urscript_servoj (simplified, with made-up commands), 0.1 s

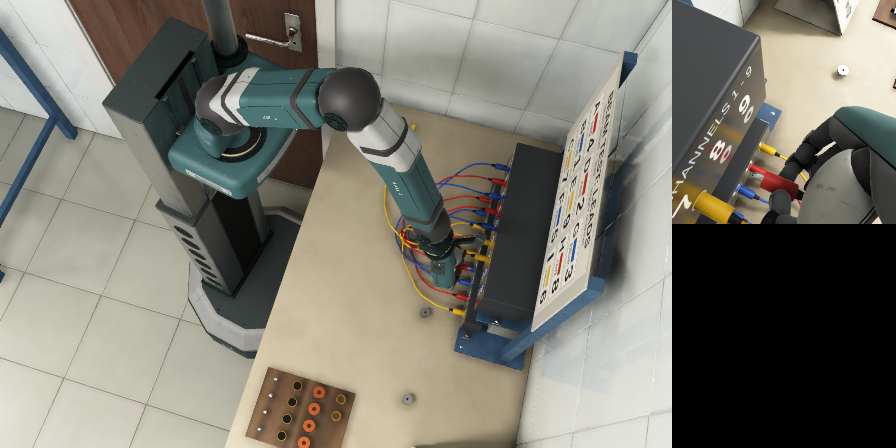R joints 0 45 109 7 92, 601 34 1048, 27 60 -75, 16 -80 -58, 1, tips 17 35 105, 19 57 108, 7 45 63. Torso joints 877. Base. Camera 575 -499 2420, -18 33 -93, 88 47 -1
servoj([-0.0024, 0.7939, 1.9087, 0.1238, 1.6101])
rq_move(252)
set_thumb([0.017, 0.035, 0.105])
set_index([0.019, 0.057, 0.108])
set_middle([0.007, 0.045, 0.063])
set_torso([0.877])
set_base([0.000, 0.000, 0.0000])

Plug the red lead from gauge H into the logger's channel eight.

servoj([-0.0013, 0.8270, 1.8621, 0.1320, 1.6083])
rq_move(255)
set_thumb([0.019, 0.050, 0.097])
set_index([0.021, 0.041, 0.098])
set_middle([0.007, 0.044, 0.062])
set_base([0.000, 0.000, -0.0001])
